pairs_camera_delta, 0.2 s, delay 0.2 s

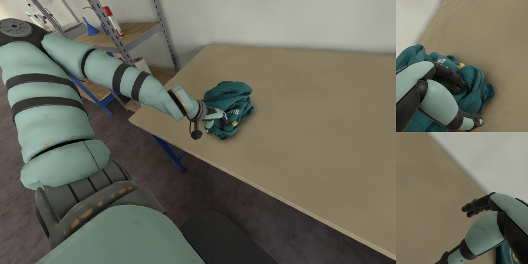R 232 -30 102, 19 58 79, 64 -68 35, 81, tips 13 -10 103, 18 89 104, 3 90 105. L 67 -12 479, 18 57 80, -84 52 -18, 48, tips 13 -9 104, 18 -70 105, 3 -70 105. Base. Head 42 42. Camera 430, -19 -58 -80

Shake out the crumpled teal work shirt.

R: position x=+0 y=+0 z=+0 rotation rx=+0.1 ry=+0.0 rz=+0.0 | L: position x=+1 y=+6 z=+9 rotation rx=+0.0 ry=+0.2 rz=+0.3 grip=-1 thumb thumb_x=+0 thumb_y=+0 thumb_z=+0 index index_x=+0 index_y=+0 index_z=+0 middle middle_x=+0 middle_y=+0 middle_z=+1
